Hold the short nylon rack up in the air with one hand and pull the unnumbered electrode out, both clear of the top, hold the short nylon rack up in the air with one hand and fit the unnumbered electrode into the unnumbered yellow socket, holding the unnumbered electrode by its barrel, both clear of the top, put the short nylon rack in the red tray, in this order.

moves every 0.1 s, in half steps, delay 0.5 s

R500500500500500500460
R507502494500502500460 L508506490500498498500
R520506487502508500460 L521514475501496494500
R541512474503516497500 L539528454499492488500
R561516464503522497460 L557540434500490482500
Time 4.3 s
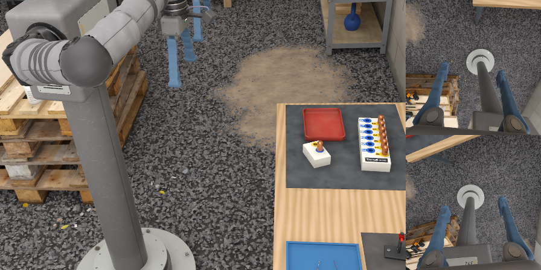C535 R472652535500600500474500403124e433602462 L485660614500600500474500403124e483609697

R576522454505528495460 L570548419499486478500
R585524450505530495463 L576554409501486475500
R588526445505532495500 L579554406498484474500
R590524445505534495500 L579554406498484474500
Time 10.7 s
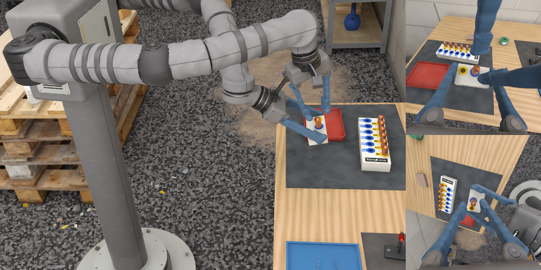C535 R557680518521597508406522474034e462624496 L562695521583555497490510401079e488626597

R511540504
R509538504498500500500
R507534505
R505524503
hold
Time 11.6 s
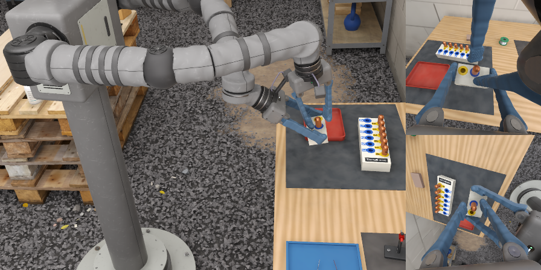C535 R559689519520598508406521474034e464629500 L562695521583555497490511401079e488626597

hold
hold
hold
hold
hold
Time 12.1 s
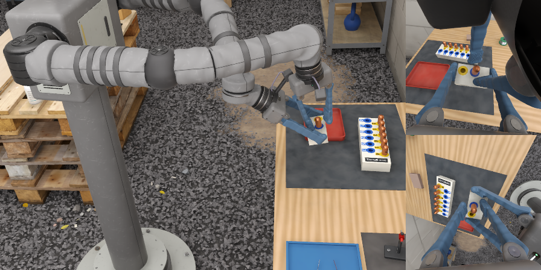C535 R560690519520598508406522474034e464629500 L562695521583555497490511401079e488626597

R500496500502506502500
R498494500504514501500
R496488499505524503500e499504494
R496484499507532503500e496502491
R496480499507532503500
R496476499507528503500
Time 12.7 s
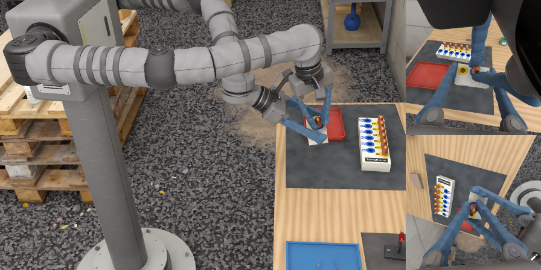C535 R560690519520598508406522474014e464629500 L562695521583555497490511401079e488626597

R493474497504518501500
R494470499
R497474513
R500484529
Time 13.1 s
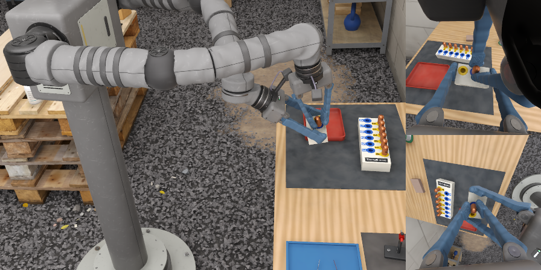C535 R559689519520598508403521488014e464629500 L561694521583555497490511401079e489626597

R503496538
R505502538
R504502526
hold
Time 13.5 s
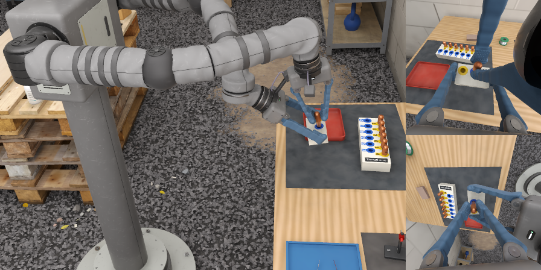C535 R558684519520598508402521499014e463627498 L562695521583555497490511401079e488626597

hold
hold
R500508502
R503516503
